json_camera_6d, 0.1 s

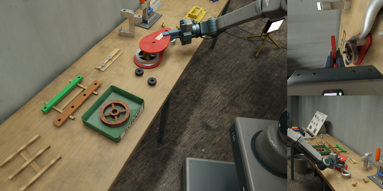R 101 -280 925, -99 16 4, 14 61 78, 8. Camera 639, 1 -64 -77
{"arm": {"position": [0.101, -0.280, 0.925], "rotation": [-0.099, -0.775, 0.624, 0.136, 0.610, 0.780], "gripper": 0.008}}

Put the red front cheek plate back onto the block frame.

{"arm": {"position": [0.097, -0.279, 0.927], "rotation": [-0.099, -0.771, 0.629, 0.128, 0.617, 0.777], "gripper": 0.000}}
